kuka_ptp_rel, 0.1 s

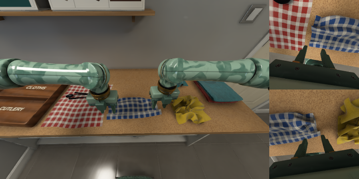R joints 107 36 -97 116 122 -100 104, 450 -121 885, 0 2 -100, 11 -99 -2, 44. L joints 108 37 -98 122 122 -101 116, 422 126 886, 0 0 -100, 0 -100 0, 44. Torso joints 229. Base. Head 0 46. Camera 195 0 1264, 70 0 -72, 0 -100 0

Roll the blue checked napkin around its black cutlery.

R: PTP_REL {A1 -1.02, A2 -0.63, A3 -0.28, A4 -0.58, A5 -1.04, A6 -0.04, A7 -1.27}
L: PTP_REL {A1 -1.16, A2 -0.71, A3 -0.23, A4 -0.97, A5 -1.34, A6 0.48, A7 -0.35}
